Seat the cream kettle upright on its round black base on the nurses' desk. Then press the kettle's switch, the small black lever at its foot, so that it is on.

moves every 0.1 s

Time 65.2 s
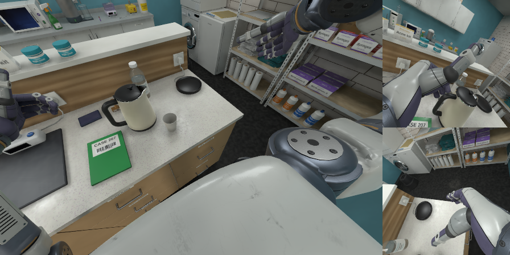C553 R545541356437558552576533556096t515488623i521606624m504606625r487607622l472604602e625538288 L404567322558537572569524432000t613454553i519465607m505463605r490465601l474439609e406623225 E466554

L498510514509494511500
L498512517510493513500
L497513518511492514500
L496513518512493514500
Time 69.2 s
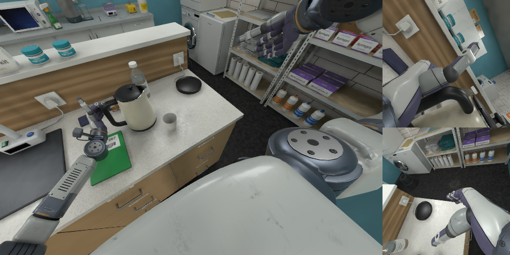C554 R545541356437558552576533556096t515488623i521606624m504606625r487607622l472604602e625538288 L406604362542485590591505459000t613453553i519465607m505463605r490465601l474439609e392611229 E466554

L522499507
L518499505
L514499503
L509500502
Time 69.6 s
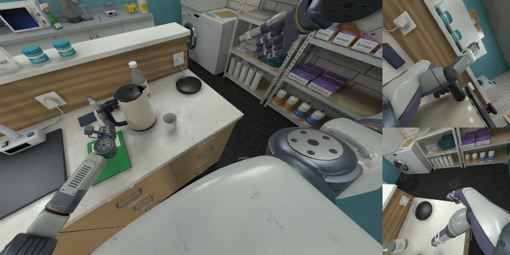C553 R545541356437558552576533556096t515488623i521606624m504606625r487607622l472604602e625538288 L413604364541484590591506460000t613453553i519465607m505463605r490465601l474439609e396613233 E466554

hold
hold
L501500500500500500500
L501500500
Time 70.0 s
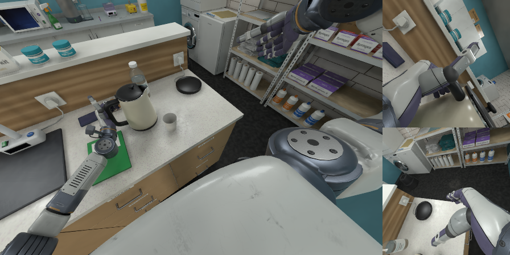C553 R545541356437558552576533556096t515488623i521606624m504606625r487607622l472604602e625538288 L414604364541485590591506459000t613453553i519465607m505463605r490465601l474439609e396613233 E466554

hold
Li500504494m500507489r501508488l504508497
Li500505493m500510486r501509487
Li500504493m500509486r501509487l504507497
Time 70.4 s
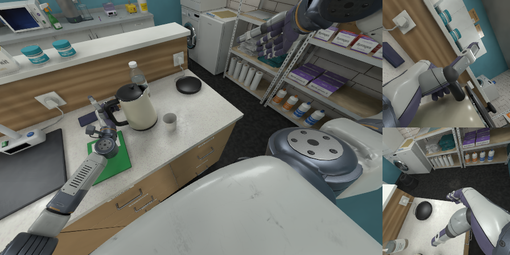C553 R545541356437558552576533556096t515488623i521606624m504606625r487607622l472604602e625538288 L414604364541485590591506459000t613453553i519469601m505470594r491472590l474446607e396613233 E466554

Li500502494m500505489r501505488
Li500501495m500501492r501503490
Li500501494m500500493r500501492
Li500501494m500499494r500499494
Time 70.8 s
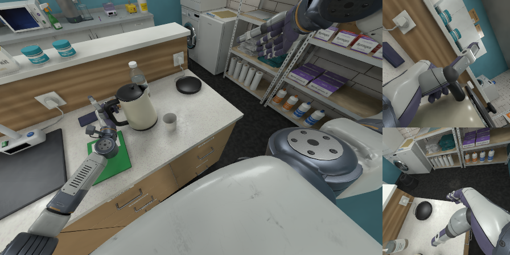C553 R545541356437558552576533556096t515488623i521606624m504606625r487607622l472604602e625538288 L414604364541485590591506459000t613453553i519470595m505473584r492476579l474448606e396613233 E466554

Li500500494m500498494r500498495
Li500500495m500498495r500498495
Li500499495m500497495r499498495
Li500499495m500497495r499498495
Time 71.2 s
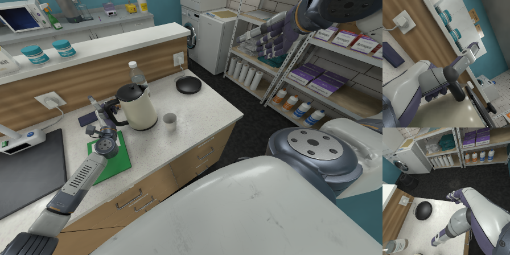C553 R545541356437558552576533556096t515488623i521606624m504606625r487607622l472604602e625538288 L414604364541485590591506460000t613453553i519470587m505470576r491473571l474448606e396613233 E466554

Li500499495m500497496r499497495
Li500499495m500497496r500497496
Li500499495m500497496r500497496
Li500499495m501497495r500497496
